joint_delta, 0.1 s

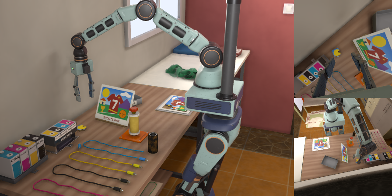R joints -19 50 -1 70 0 61 43, 613 194 169, -1 -1 -100, -41 -91 1, 65. Torso joints 411. Base. Camera -315 1530 795, 37 -85 -37, -92 -40 -1

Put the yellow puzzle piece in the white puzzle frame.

R486578513445490472472500 B500500500
